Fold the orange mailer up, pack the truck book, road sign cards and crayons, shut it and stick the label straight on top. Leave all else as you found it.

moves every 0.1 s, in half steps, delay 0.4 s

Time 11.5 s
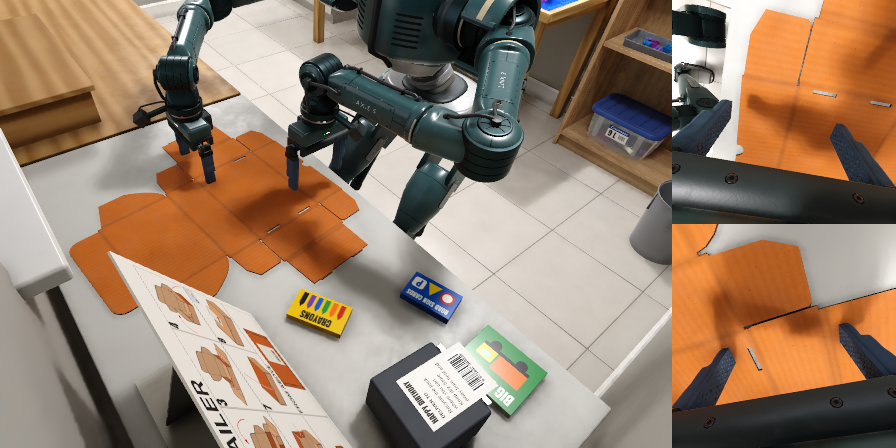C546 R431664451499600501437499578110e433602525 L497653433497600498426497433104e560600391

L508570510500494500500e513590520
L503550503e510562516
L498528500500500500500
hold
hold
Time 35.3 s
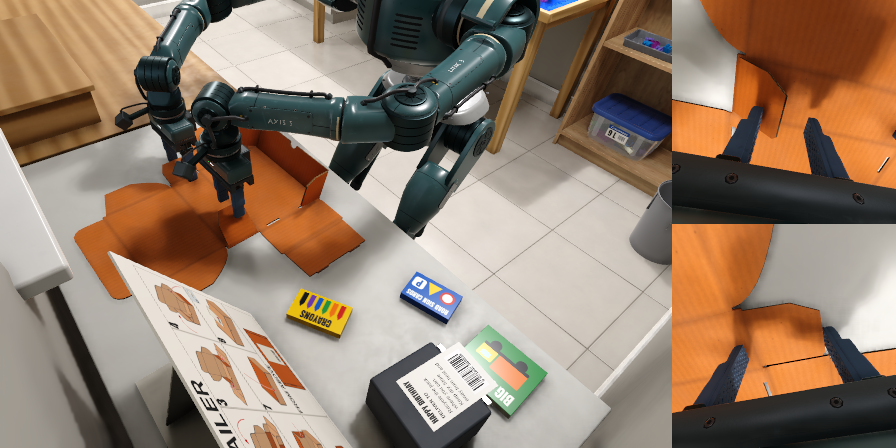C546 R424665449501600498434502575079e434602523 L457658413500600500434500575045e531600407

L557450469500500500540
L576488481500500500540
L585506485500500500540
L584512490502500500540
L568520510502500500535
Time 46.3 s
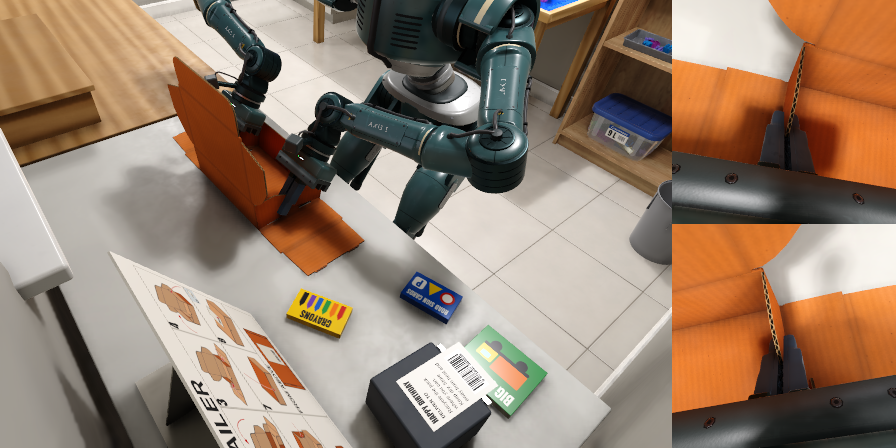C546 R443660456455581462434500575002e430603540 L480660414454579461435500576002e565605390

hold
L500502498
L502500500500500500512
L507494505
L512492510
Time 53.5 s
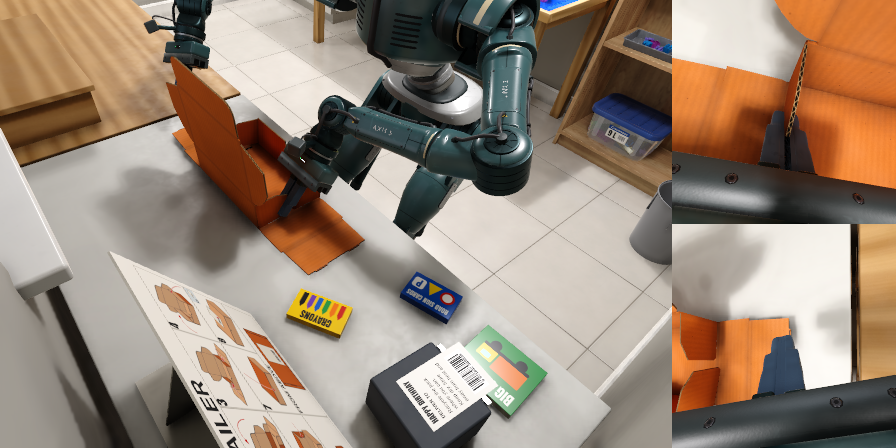C546 R416649488484578439424530558000e441594593 L480661414450579463436495577002e567606390

R500500500
L500504498500500502500
hold
hold
R513500485
R525496472e488498482
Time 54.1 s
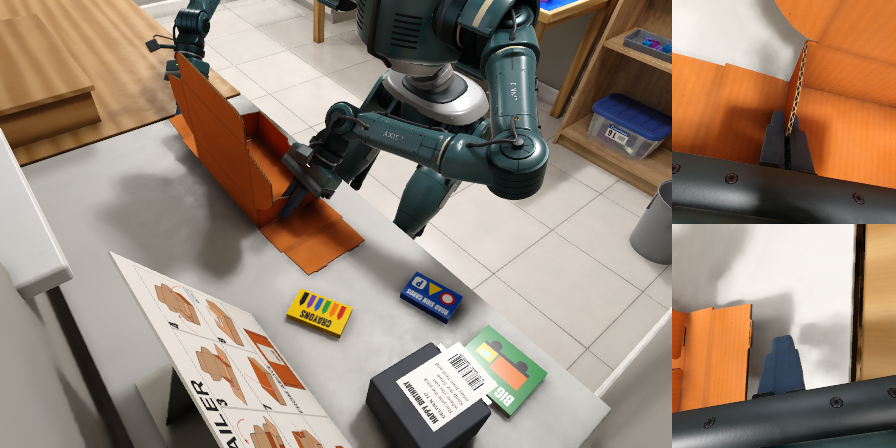C546 R416658488488575435423535554000e442597593 L480661414446578469436486576002e573607389

R523474474
R516450480500500500510 L500504500498500500500
R518446480500500498509 L498504500493500495500
R523452473500500498522 L498504502488500490500
R530464461 L497504503487502488500
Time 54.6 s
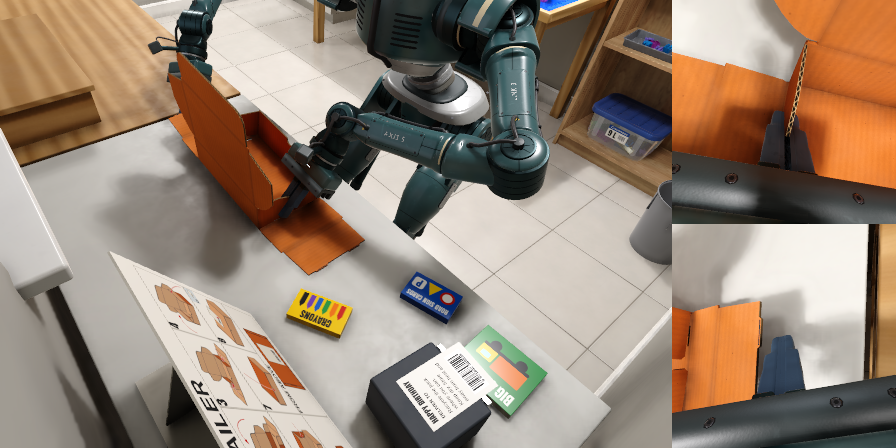C546 R419658485488575435423535554000e440597591 L481661413446578469436486576002e573607389

R536470451500498500523 L497506503488502490500
R541476446 L498504502490500494500
R545482443498498498520
R546494441
R546506441500498498518
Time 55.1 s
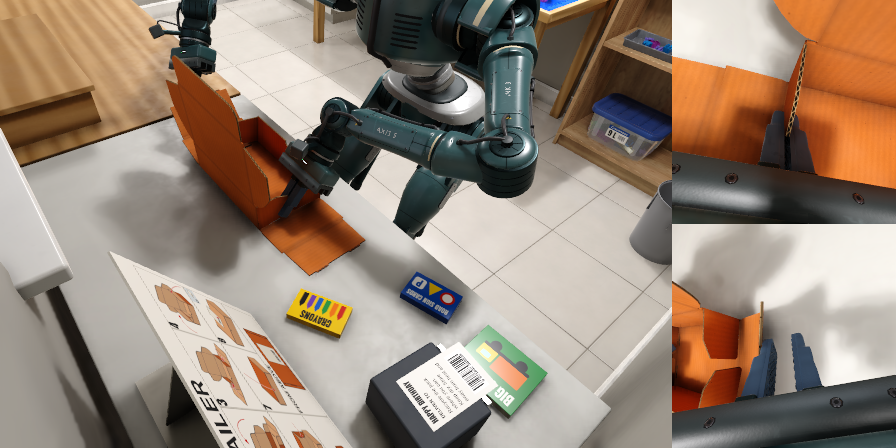C546 R424645478488575435424535554022e438595587 L480661413450579463436495576002e568607390

R539516446
R537520453500500500497e488516445 L498504502500502500500
R536522459505504503500e489512441
R535522466510508508500e491510430
R526522478515514513500
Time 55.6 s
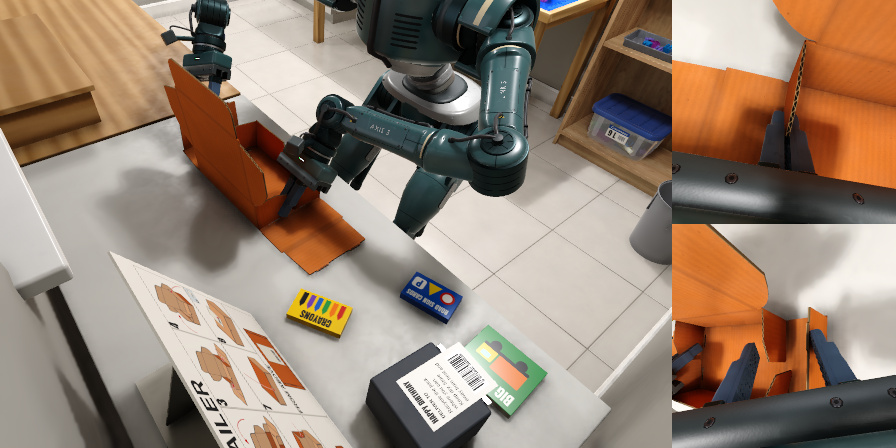C546 R436642462490575434423536553060e432598573 L480661414453579460435500576002e566607391

R515526493522518518496
R507530503527524523500
R502536508528526525493
R497540513523520520500
R491542516515512511486
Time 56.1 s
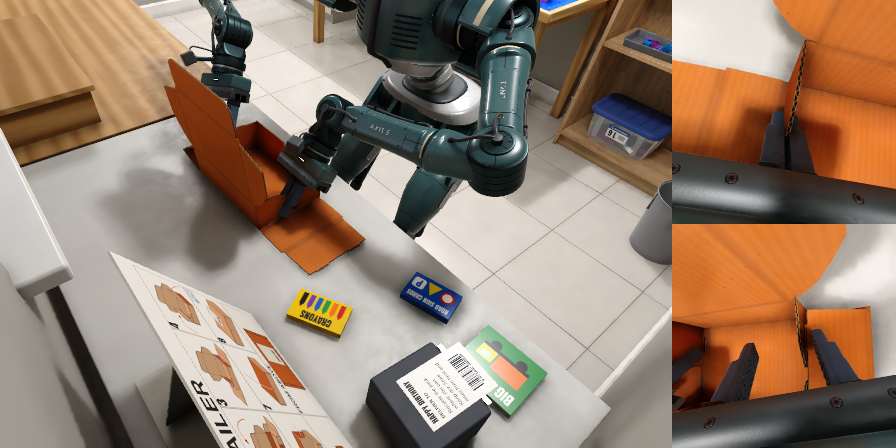C546 R444648452481578441425528560057e429602555 L480661414453579460435500576002e566607391

R487538517
R487528515502502502471
R490514510
R495506505
hold
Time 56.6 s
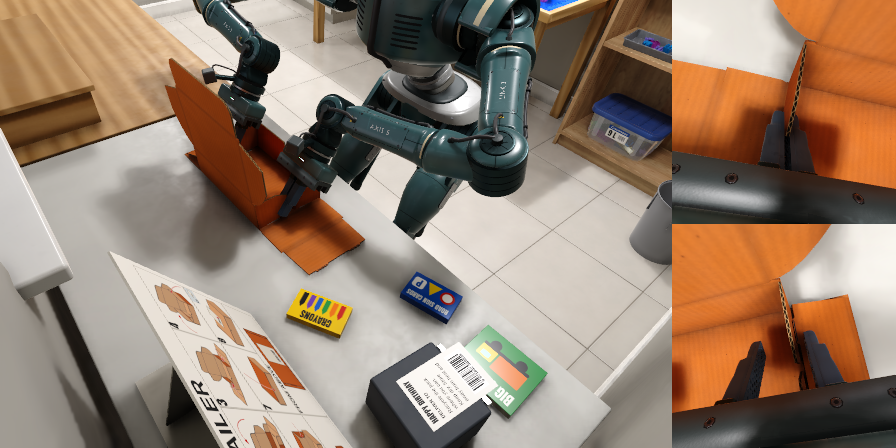C546 R445657454458583463435501576037e430605539 L480661414453579460436500577002e566607391

hold
hold
L500502500500500500500
hold
hold
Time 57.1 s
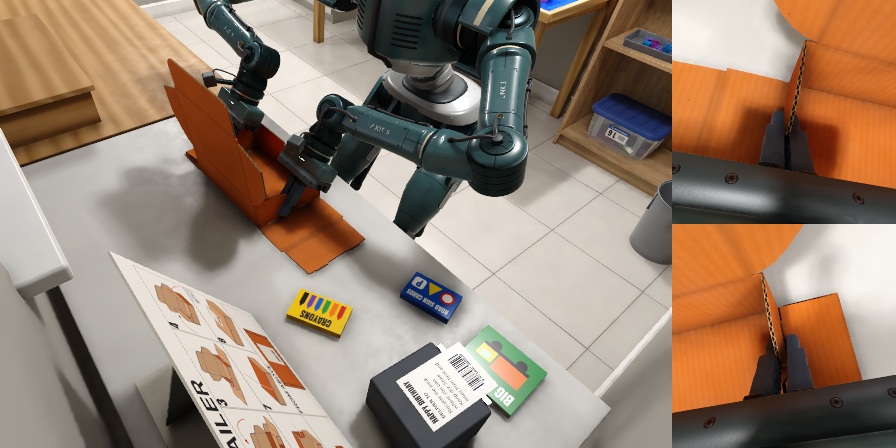C546 R443659456456582465436498577008e430605540 L480661414453578460436500577002e566607391

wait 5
L500502500500500500512
hold
L500504498502500500500
hold
hold
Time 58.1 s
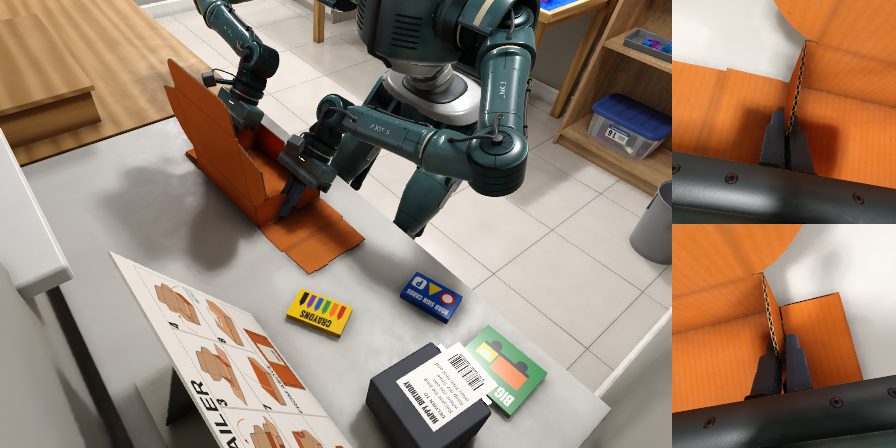C546 R443659456457582464436500576007e430606541 L480661414453578460436500577002e566607391

hold
L498502498498500500486
hold
hold
hold
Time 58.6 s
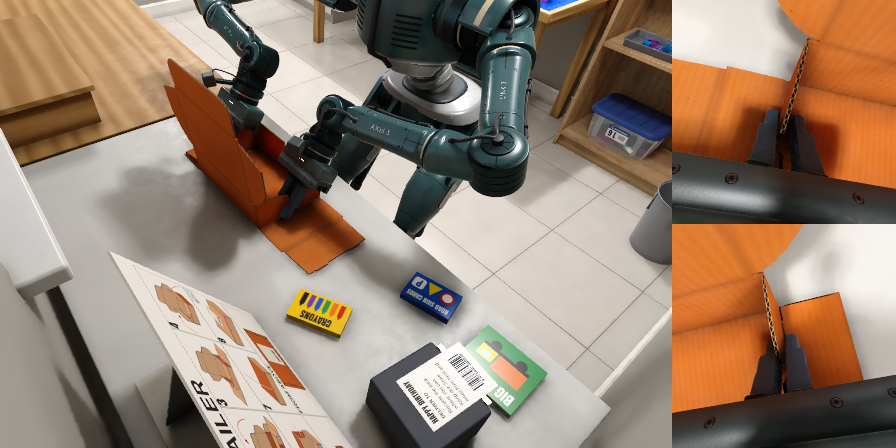C546 R443659456457582464436500576007e430606541 L480661414453579461436500577014e566607391

R498496502500500498505
R500476500500500500500
R498468500500500500534
R497482505
R492496508
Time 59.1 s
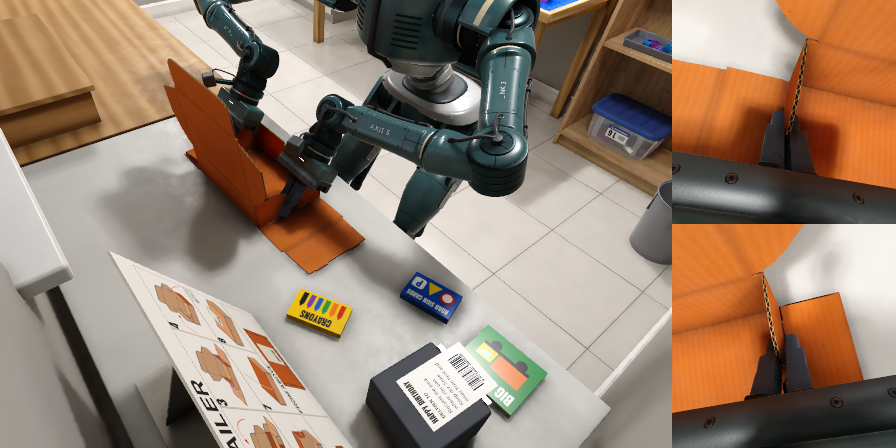C546 R443659456457583464436500576007e430606541 L480661414453579460436500577002e566607391

R490500508
R503500512505500495500
R521500520515498482500
R534498525523498473500
R537498527524500470500
